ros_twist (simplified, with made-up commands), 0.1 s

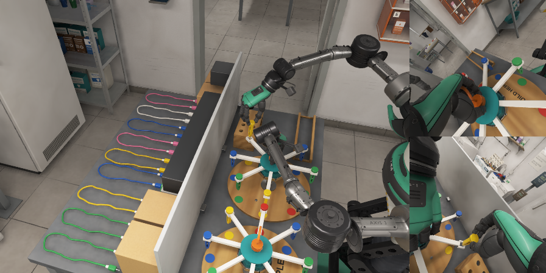R 567 -154 222, 1 6 -100, 84 53 4, 15, tips 14 27 125, 21 57 126, 5 55 126, -11 43 56, -22 42 51. L 454 -55 156, 2 1 -100, 27 96 1, 23, tips 15 -25 124, 20 -62 125, 4 -63 125, -12 -57 122, -28 -60 109. Base. Camera 451 790 1023, 22 -70 -68, -96 -29 -1

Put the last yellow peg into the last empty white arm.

right_twist: {linear: {x: 0.002, y: 0.001, z: -0.049}, angular: {x: 0.00, y: 0.00, z: 0.00}}
right_gripper: {position: 0.000}
right_thumb: {thumb_x: 0.000, thumb_y: 0.000, thumb_z: 0.000}
right_index: {index_x: 0.000, index_y: 0.000, index_z: 0.000}
right_middle: {middle_x: 0.000, middle_y: 0.000, middle_z: 0.000}
right_ring: {ring_x: 0.000, ring_y: 0.000, ring_z: 0.000}
right_little: {little_x: 0.000, little_y: 0.000, little_z: 0.000}
left_twist: {linear: {x: 0.000, y: 0.000, z: 0.000}, angular: {x: 0.00, y: 0.00, z: 0.00}}
left_gripper: {position: 0.008}
left_thumb: {thumb_x: 0.000, thumb_y: 0.000, thumb_z: 0.000}
left_index: {index_x: 0.000, index_y: 0.000, index_z: 0.000}
left_middle: {middle_x: 0.000, middle_y: 0.000, middle_z: 0.000}
left_ring: {ring_x: 0.000, ring_y: 0.000, ring_z: 0.000}
left_little: {little_x: 0.000, little_y: 0.000, little_z: 0.000}
cmd_vel: {linear: {x: 0.000, y: 0.000}, angular: {z: 0.00}}
